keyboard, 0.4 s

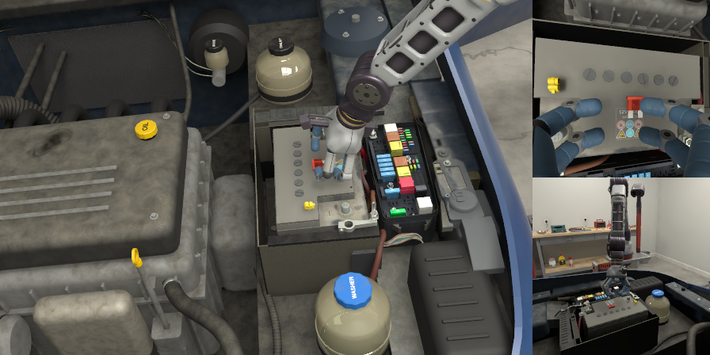R 27 848 849, -35 92 19, -6 -22 97, 38, tips 18 -27 131, 18 27 131, -18 27 131, -18 -27 131. Camera 889, -8 72 69, 99 11 0

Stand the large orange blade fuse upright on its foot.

> a32 f18 w22 k9 e1 l8 x1
